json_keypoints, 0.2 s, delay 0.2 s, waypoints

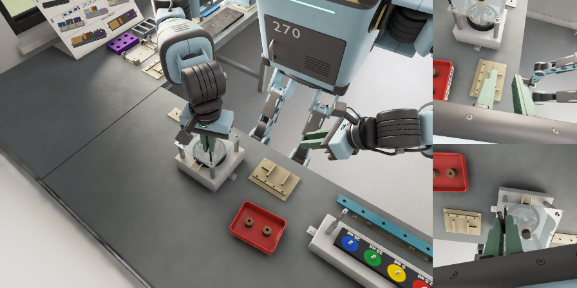R 561 -8 215, -1 -1 -100, 35 -94 0, 5. L 397 184 210, -1 -71 -71, -100 1 0, 24. Base. Camera 872 272 781, -46 -38 -80, -60 80 -3
{"right": {"points": [562.0, -7.0, 335.0, 556.5, 3.6, 215.0, 565.1, -19.4, 215.1]}, "left": {"points": [397.8, 268.5, 295.1, 375.3, 183.8, 210.3, 418.9, 183.3, 210.5]}, "base": [0.0, 0.0, 0.000]}

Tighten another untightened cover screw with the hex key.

{"right": {"points": [560.1, -7.9, 325.6, 555.7, 0.3, 205.5, 562.8, -18.4, 205.6]}, "left": {"points": [397.9, 268.4, 295.2, 375.2, 183.8, 210.3, 418.8, 183.2, 210.5]}, "base": [-0.7, 0.0, 0.000]}
